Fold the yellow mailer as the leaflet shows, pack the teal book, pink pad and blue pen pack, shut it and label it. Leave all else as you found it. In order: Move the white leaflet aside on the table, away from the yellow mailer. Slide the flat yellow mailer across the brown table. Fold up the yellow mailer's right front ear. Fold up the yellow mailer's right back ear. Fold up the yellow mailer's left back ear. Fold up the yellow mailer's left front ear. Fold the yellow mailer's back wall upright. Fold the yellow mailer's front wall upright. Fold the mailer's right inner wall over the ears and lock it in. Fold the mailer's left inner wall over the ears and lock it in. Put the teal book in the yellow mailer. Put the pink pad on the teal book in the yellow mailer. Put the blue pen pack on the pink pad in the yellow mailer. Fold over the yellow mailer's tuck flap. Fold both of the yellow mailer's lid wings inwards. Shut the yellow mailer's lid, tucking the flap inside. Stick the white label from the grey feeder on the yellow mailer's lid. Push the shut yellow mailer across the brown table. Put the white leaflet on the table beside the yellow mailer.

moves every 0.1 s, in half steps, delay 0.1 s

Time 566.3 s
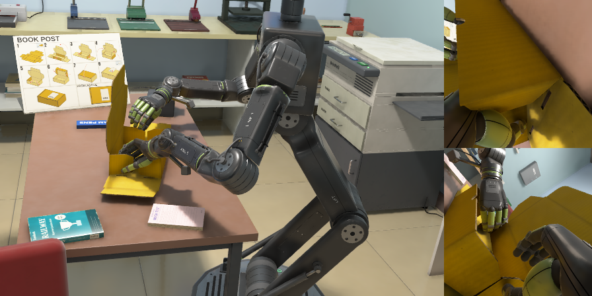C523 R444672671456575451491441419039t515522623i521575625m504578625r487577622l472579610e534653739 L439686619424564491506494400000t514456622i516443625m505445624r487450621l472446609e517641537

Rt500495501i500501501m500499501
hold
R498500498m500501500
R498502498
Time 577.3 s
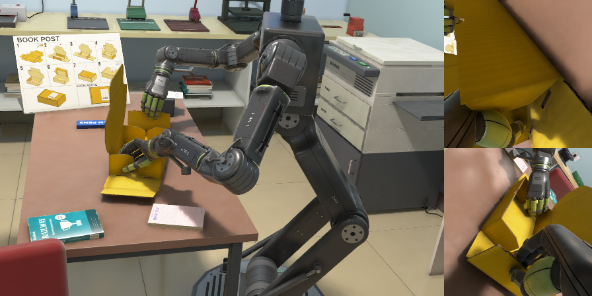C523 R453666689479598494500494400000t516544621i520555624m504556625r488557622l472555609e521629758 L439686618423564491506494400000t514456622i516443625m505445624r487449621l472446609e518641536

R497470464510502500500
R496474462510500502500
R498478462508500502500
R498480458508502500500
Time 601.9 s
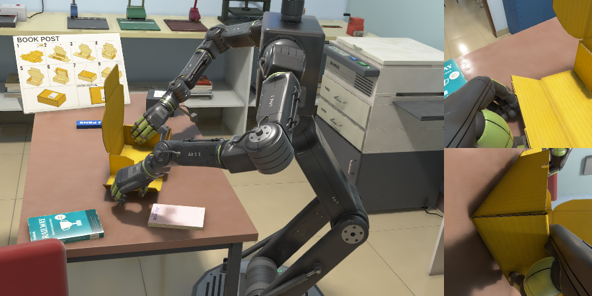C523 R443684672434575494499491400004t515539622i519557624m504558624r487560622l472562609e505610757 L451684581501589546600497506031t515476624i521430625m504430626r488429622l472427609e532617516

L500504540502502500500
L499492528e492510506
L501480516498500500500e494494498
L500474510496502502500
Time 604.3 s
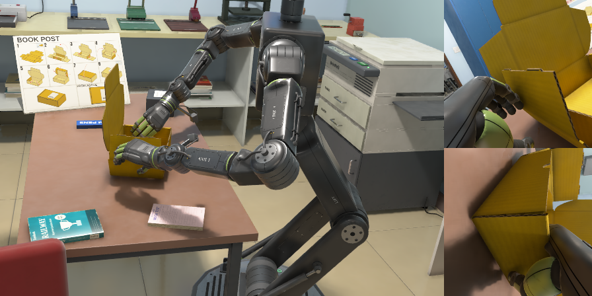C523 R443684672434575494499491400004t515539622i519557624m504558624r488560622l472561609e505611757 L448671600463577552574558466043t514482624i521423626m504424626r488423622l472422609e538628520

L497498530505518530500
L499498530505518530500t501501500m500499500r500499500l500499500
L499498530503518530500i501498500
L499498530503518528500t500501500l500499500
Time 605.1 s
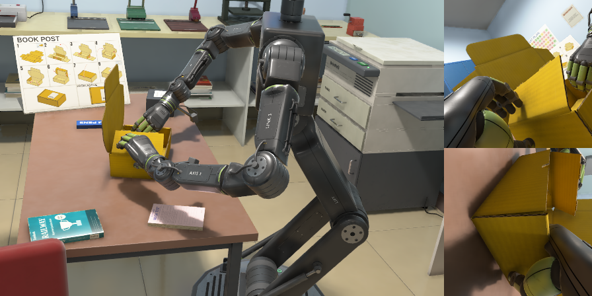C523 R443684672434575494498491400004t514539622i519557624m504558624r488560622l472561609e504610756 L446670612454561565534580450047t515484624i521420625m504423626r488422622l472420609e532636527

L491504522478526511500i500501500
L491506522476522509500t500499500m500501500
L493506520472518511500i501503500
L495506520470514511500i501500500r500502500l500502500
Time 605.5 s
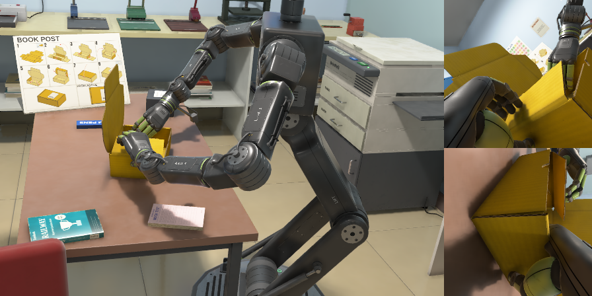C523 R443684672434575494498491400004t514539622i519557624m504558624r488560622l472561609e504610756 L445671616459566563519573435046t515483624i521421625m504423626r488422622l472420609e523631526

L495508520469512513500t500494499i500503499m500502499r500505500l500505500
L495508520471510513500t501491499i500503500
L497506516482506509500
L498504512494502502500
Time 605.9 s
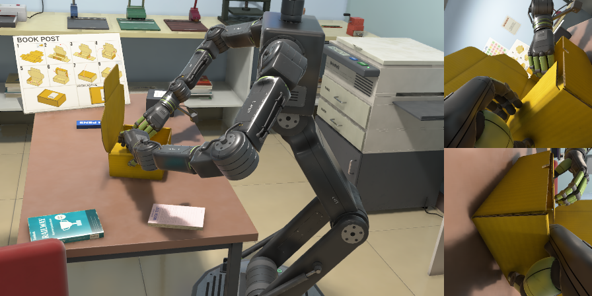C523 R443684672434575495498491400004t514539622i519557624m504558624r488559622l472561609e505610757 L444672618457575551507559419044t515483624i520422625m504425625r488427622l473425609e515625525

hold
hold
L498506512486502501500
L499510516472504503500
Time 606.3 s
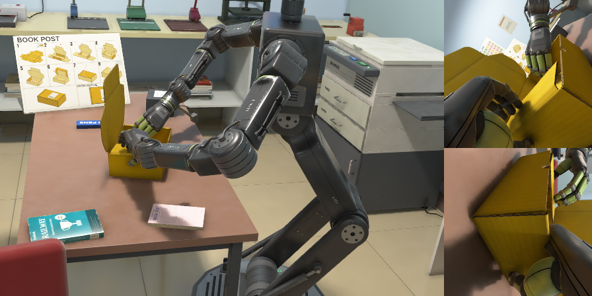C523 R443684672434575495498491400004t514539622i519557624m504558624r488559622l472561609e505610757 L444673618457577547506554416043t514482624i520422625m504425625r488427622l473425609e513621525

L499514516466506505500t502494500
L499516516466506505500
L499514514470506503500
L501512514474506501500
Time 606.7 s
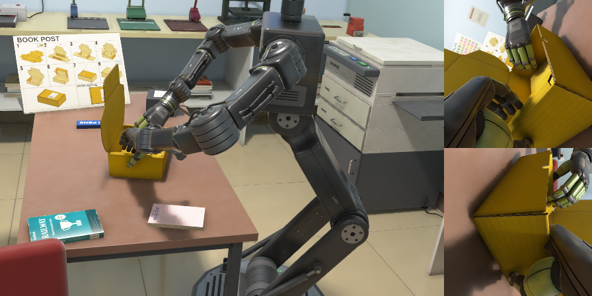C523 R443684672434575495498491400004t514539622i519557624m504558624r488559622l472561609e505610757 L444675618455584530501535406042t514482624i521424625m504425625r488427622l473425609e503610525

L500514512474504501500
L498516510474504501500t502493499i500501500e424408557
L498516508478502501500t503491499i500502500m500501500
L498516508482500501500t502489499i500504500m500503500r500502500l500502500
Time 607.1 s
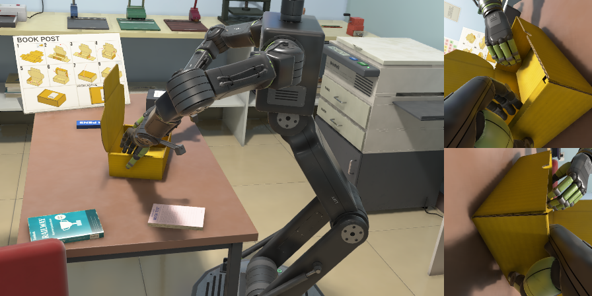C523 R443684672434575495498491400004t514539622i519557624m504558624r488559622l472561609e505610757 L444678618454587515497516401041t514481624i521424625m504425625r488427622l473425609e488592533

L498516506486500501500t502489499i500505500m500503500
L498516506488500500500t502487498i500505499m500503500r500503500l500503500
L498518506490500500500t503486498i500505499m500504500r500503500l500503500
L498520506494500500500t503485497i500505499l500503500
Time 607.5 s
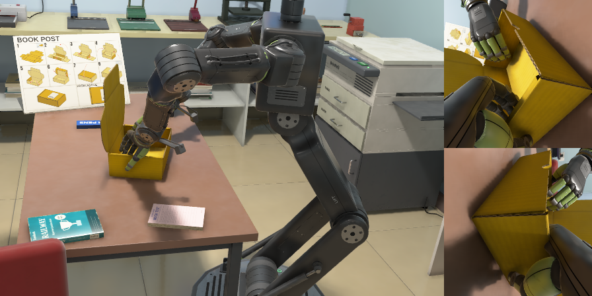C523 R443684672434575495498491400004t514539622i519557624m504558624r488559622l472561609e504610757 L443680617453588506498506400033t514477624i520429625m504429625r488430622l473428609e480582543

L500520504t503484497i500505499m500503499r500502500e494514506
L502518502498500498500t503484496i500505499m500503499r500502500l500502500e502520494
L502512498t503483496i500505499m500503499r500502500l500502500e506518490
R504524498 L502510496t504484496i500505500m500503500r500502500l500502500e508516488
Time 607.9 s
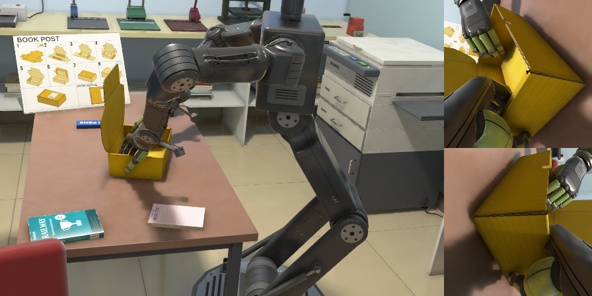C523 R443684672434575495498491400004t514539622i519557624m504558624r488559622l472561609e505610756 L443683616452588503498502400024t514472623i520433624m504433624r488433622l473431609e479582545

L502506496t504485496i500506499e508510488
Lt504485496i500510498m500505499r500502500l500502500e504510494
Lt504485496i500512497m500507498
L502504502t504484495l500502500
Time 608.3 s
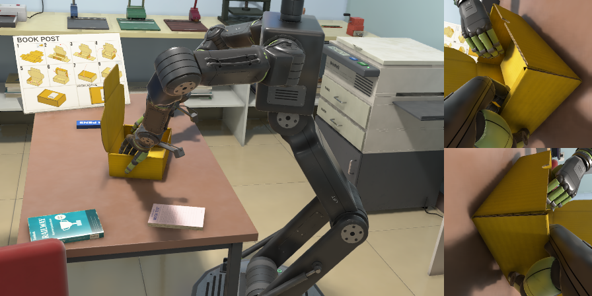C523 R443684672434575495498491400004t514539622i519557624m504558624r488559622l472561609e504610756 L443683615452588504497503400021t514468623i520431625m504433625r488435622l472433610e480583543

Lt504482495i500513497m500507498r500502500
L502502502t504481494i500513497m500507498l500502500
Lt505479493i500514497m500508498
Lt505478492i500515496m500509497r500502500l500502500
Lt505476491i499516495
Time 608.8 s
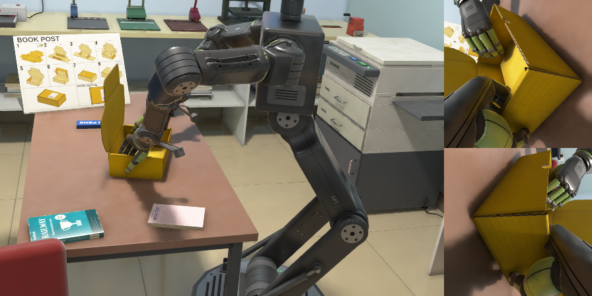C523 R443684672434575495498491400004t514539622i519557624m504558624r488559622l472561609e504610756 L443683615453588504497503400019t515468623i521433625m504434625r488436622l473435609e480583543

Lt505475490i499517495m501510496r500503500
Lt505473490m501510496r500505498l500501500
hold
Lt505471488i500518494m500511496r501505498
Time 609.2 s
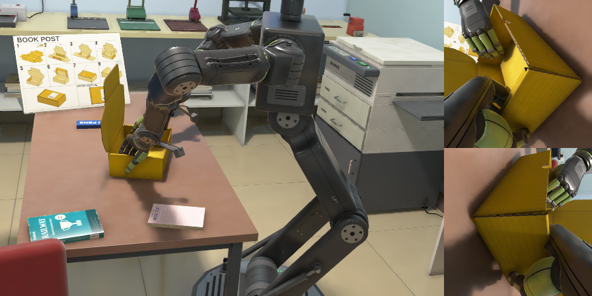C523 R443684672434575495498491400004t514539622i519557624m504558624r488559622l472561609e504610756 L443683615453588504497503400018t515468623i520434625m504435625r487438622l473437609e480583543

hold
Lt505470487
L502502508
L503500514m501509497l500502500
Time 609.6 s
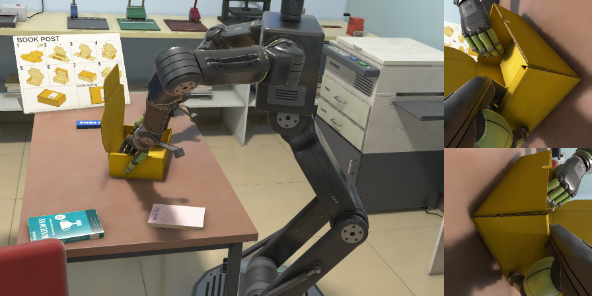C523 R443684672434575495498491400004t514539622i519557624m504558624r488559622l472561609e505610757 L443683614453588503498502400009t515464623i521440623m504440623r488440621l473437609e480583543

L503496518t505477491i500509498m501506498
L503494522t503485495i500504499m500503499r500501500
L503494524t501495498i500499500m499499500r500499500l500499500
L503494524t500498499i500498500r500499500
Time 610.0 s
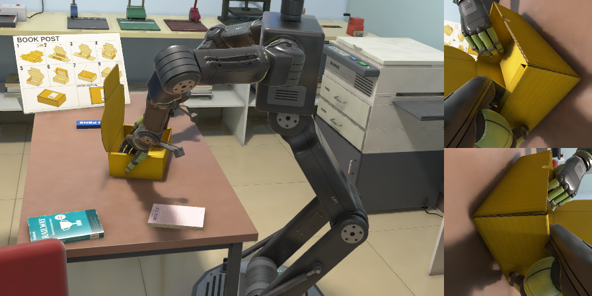C523 R443684673434575495498491400004t514538622i519556624m504558624r488559622l472561609e505610757 L442683615453588503498502400005t515465623i521445623m505444623r488442620l473439609e480582544

L503504520t500499499i500495501m500496501r500497500l500497500
L503512516t501498501i500494503m500495503r499499501l500500499
L500512508t502489499i500497502m500498502r499501501l500503500
L500506500t503478494i500504499m500503499
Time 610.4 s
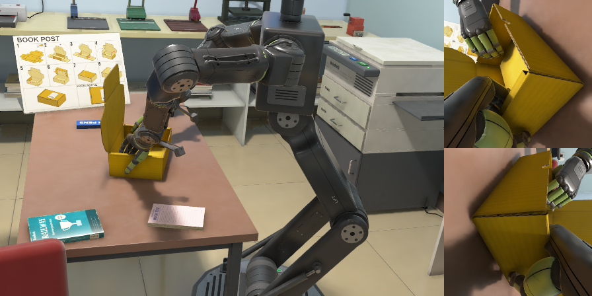C523 R443684673434575495498491400004t514538622i519556624m504558624r488559622l472561609e505610757 L443684617453588503498502400018t513473625i521440624m504440624r488440620l473437609e479583545

L502500496t505467488i500511496m500507497
L502500498t506462482i499514494m501508496
L502496504
Lt505468484i499512495m501507497r500502500l500501500
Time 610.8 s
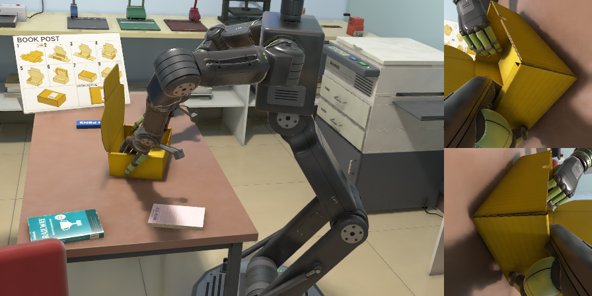C523 R443684673434575495498491400004t514538622i519556624m504558624r488559622l472561609e505610757 L442684614453588503498502400004t514463623i521444623m504443623r487442621l473440609e480584543

L504494510t505470485i500513495m500508497r501505498
hold
L502496510
L502496510t505469484
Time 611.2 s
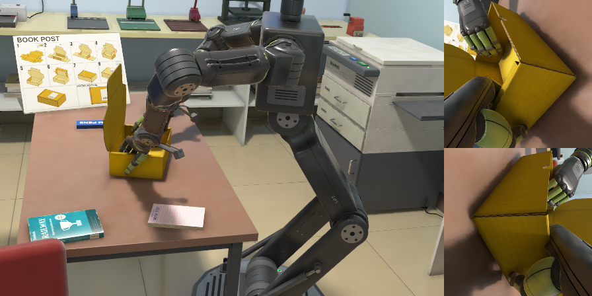C523 R443684673434575495498491400004t514538622i519556624m504558624r488559622l472561609e505610757 L443684614453588503498502400003t514463623i521444623m504443623r488442621l473441610e480584542

hold
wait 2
L504498508512500510500t505470485m500507497r500503499
L506500506523498521500t505471486i499511495
L506500504527496527500t505471486m500506497l500503499
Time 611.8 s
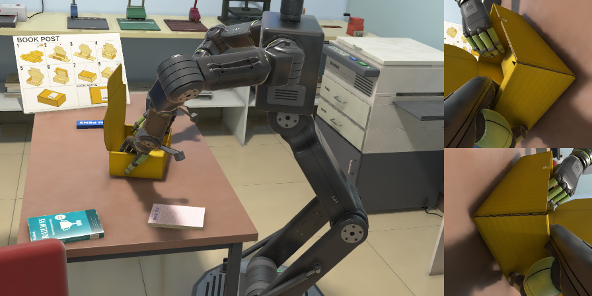C523 R443684673434575494498491400004t514538622i519556624m504558624r488559622l472561609e505610757 L443684614449586507498507400003t514463623i521445623m504443624r488442621l472441610e482586540

L504498502525496527500t505472487
L502498500523496525500i500509496r501505498l501505499
L498498500521496523500
L498504500515496517500i500507497m501506497
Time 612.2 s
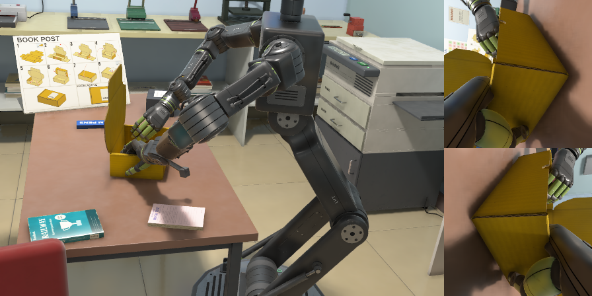C523 R443684672434575494498491400004t514539622i519556624m504558624r488559622l472561609e505611757 L443684615436575519498523403004t515464623i521446623m503443624r488441622l473437610e497605528

L500510500509498514500r500505498
L500516500t503471487
L500520500
L500522500t503470486i499507497m500505497l499506498
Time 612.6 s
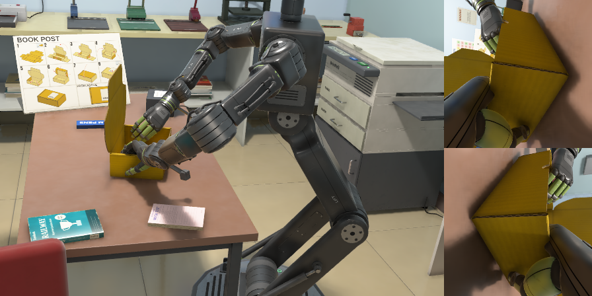C523 R443684672434575495498491400004t514539622i519557624m504558624r488559622l472561609e504611756 L443684615435573521498526403005t515465624i521446623m504443624r488440622l473436611e501610526

hold
Ll499507498
hold
Lt504473488i499506498m500505498r500505498l500506499
L498526500499500516500t503476490i500505498m500504498
L498530502495500516500t503479492i500503499m500503499
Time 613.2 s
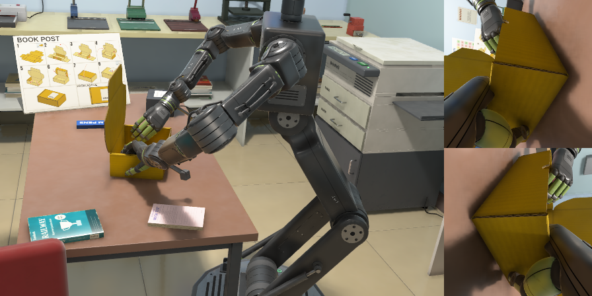C523 R443684672434575495498491400004t514539622i519557624m504558624r488559622l472561609e504610756 L443684615436574521499526403005t515464623i521446623m504443624r487440622l473436610e501611526

L498536502493500514500t502480493r500504498
L500540502494498512500t502482493i499502499
L500540502t502483494m500502499
R494502500500500500500 L496502500502500498500i500502499
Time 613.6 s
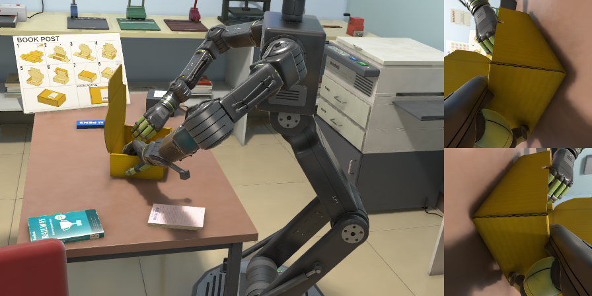C523 R443684672433574495498491400004t514539622i519557624m504558624r488559622l472561609e504611756 L443684615434573518497521402005t515464623i521445623m504443624r487440622l474437610e499608528

L496502498l499504499
Li500504499m501504499
Li500505498m501505498r501504499
hold
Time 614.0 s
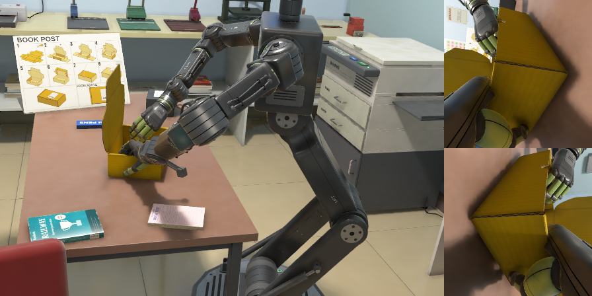C523 R442684672435576495498492400004t514539622i519557624m504559624r488560622l473561609e503609756 L442685614437576517497520402005t515463623i521443623m504441625r487439622l473437610e498607527

R506502500496500504500t505526487i501486494m500494497 L506502506502498506500t503478491i500508497m500506497
R508498500492500504500t504524489i501487495 L508498506502498508500t503476490r501505498
R508494500490498504500t502513495i500494498m500497499r500498499l500499500 L510496506500496508500t501488496i499504499m500503499r500502499l500503499
R510494502490498504500t500501500i499500500m501500500r499500500l500499500 L510494508498496508500t500501500i500499500m501500500r499500500l499500500
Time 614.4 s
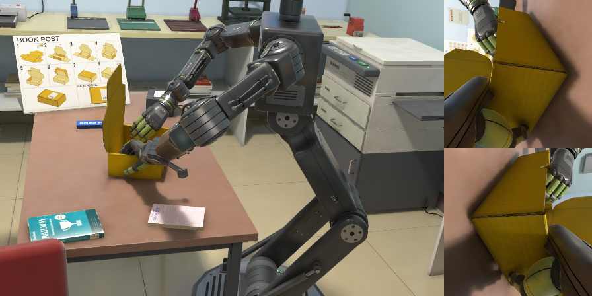C523 R442684672434575494497490401004t514539622i521557624m504559624r488560622l473562609e505611757 L442684614435574517497520402005t515463623i521444623m504442624r488439622l473437610e498607527

R508490500490498504500t500499500i499503500m500502500r500502500l500502500 L508492508498496508500t500502500i500498500m500498500r500498500l500498500
R508488500t500498499i499504500m500504500r500503500l500503500 L508488508498496506500t500502500i500497500m500497500r500497500l500497500
R506484496498498500500t501501499i499502500m500502500r501502500l500502500 L506486506496498502500i500499500m500498500r500498500l500498500
R504480494502498498500t500499499i499503500m500503500r500503500l500503500 L504482506494500500500t500502500i500497500m500497500r500497500l500497500
